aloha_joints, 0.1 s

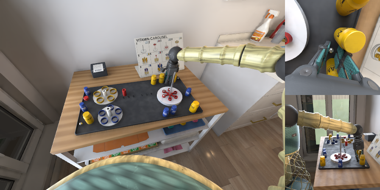R joints 106 19 64 85 103 66 -49, 851 32 827, 12 6 -99, 93 34 14, 24. Torso joints 522. Camera 128 23 1372, 67 20 -71, 29 -96 0
[1.853, 0.329, 1.122, 1.475, 1.799, 1.145, -0.860, 0.22, 0.522]

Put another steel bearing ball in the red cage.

[1.853, 0.329, 1.122, 1.475, 1.798, 1.144, -0.859, 0.00, 0.522]
